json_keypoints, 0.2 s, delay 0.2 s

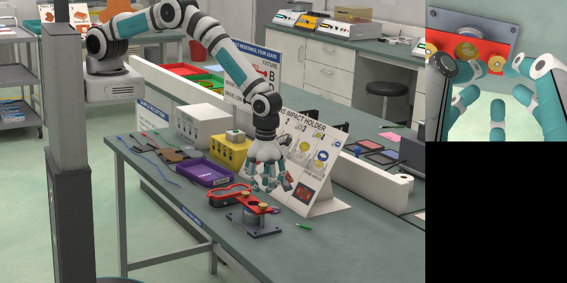R 394 -577 152, 1 0 -100, -58 -81 0, 38, tips 0 -28 146, 25 -9 146, 18 20 146, -14 23 146, -25 -10 146. Base. Camera -374 -2093 861, 35 88 -32, 93 -36 2
{"arm": {"points": [392.9, -577.2, 272.3, 410.4, -553.3, 152.5, 376.7, -600.6, 152.2], "thumb": [0.0, -27.5, 146.1], "index": [25.1, -9.4, 146.3], "middle": [17.6, 20.2, 146.0], "ring": [-13.9, 22.8, 145.7], "little": [-24.8, -9.7, 146.2]}, "base": [0.0, 0.0, 0.000]}

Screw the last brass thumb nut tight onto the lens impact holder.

{"arm": {"points": [393.5, -577.6, 318.0, 419.9, -541.1, 198.3, 368.2, -613.5, 197.8], "thumb": [0.0, -42.2, 146.5], "index": [41.1, -12.9, 146.6], "middle": [25.6, 34.6, 146.3], "ring": [-24.8, 34.0, 146.1], "little": [-41.1, -13.8, 146.6]}}
